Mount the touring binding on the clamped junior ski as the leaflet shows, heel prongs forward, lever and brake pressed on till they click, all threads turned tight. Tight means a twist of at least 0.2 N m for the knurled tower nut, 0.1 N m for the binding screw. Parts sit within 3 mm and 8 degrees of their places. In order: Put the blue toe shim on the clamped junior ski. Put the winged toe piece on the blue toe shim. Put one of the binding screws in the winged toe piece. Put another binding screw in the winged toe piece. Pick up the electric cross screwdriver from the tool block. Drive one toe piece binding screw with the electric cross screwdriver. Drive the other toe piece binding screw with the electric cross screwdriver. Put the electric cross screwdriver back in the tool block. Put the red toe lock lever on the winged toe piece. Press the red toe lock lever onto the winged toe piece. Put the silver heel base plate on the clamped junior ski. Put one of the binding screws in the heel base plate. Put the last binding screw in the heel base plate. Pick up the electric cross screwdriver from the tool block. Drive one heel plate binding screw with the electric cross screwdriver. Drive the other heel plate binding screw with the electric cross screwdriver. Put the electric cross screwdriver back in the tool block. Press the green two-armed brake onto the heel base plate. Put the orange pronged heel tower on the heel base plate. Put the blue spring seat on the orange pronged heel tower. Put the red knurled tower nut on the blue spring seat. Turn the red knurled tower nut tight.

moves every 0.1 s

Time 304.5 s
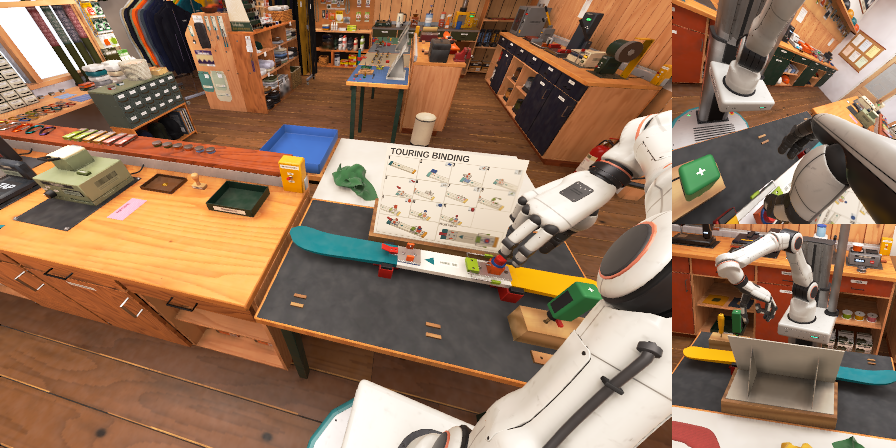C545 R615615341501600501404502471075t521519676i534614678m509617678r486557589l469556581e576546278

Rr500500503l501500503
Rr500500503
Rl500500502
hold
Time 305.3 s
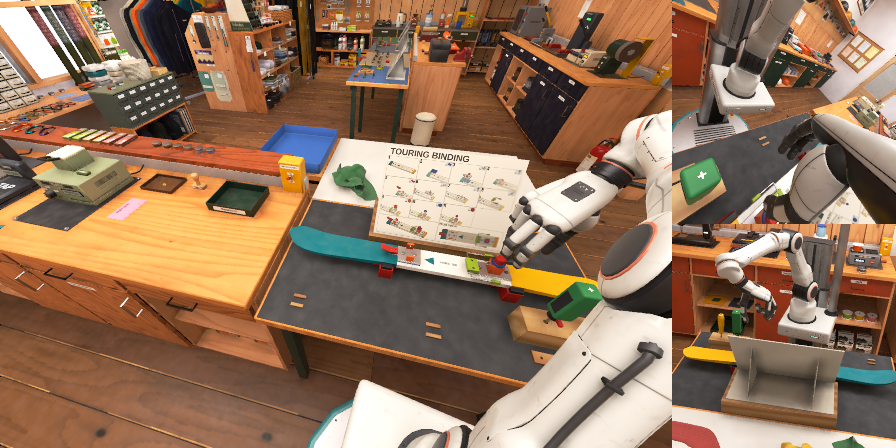C545 R615614340501600500404501471075t521518676i534614678m509615678r486557593l469556585e576546278

hold
hold
hold
hold
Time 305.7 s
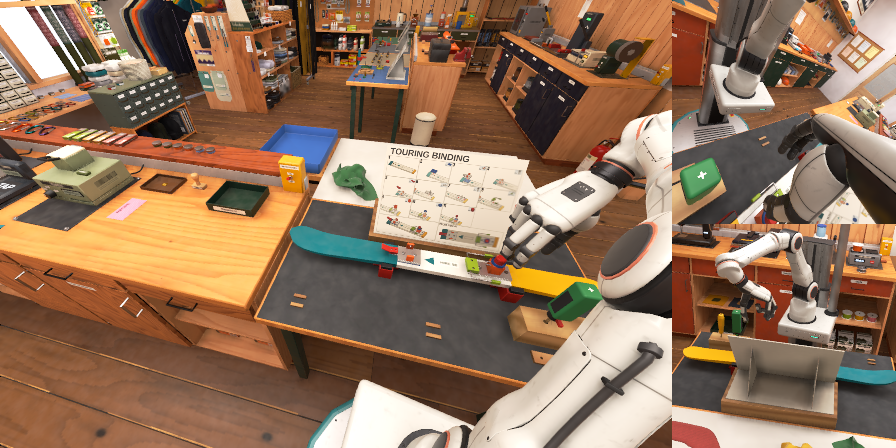C545 R615614340501600500404501471075t521518676i534614678m509615678r486557593l469556585e576546278

done
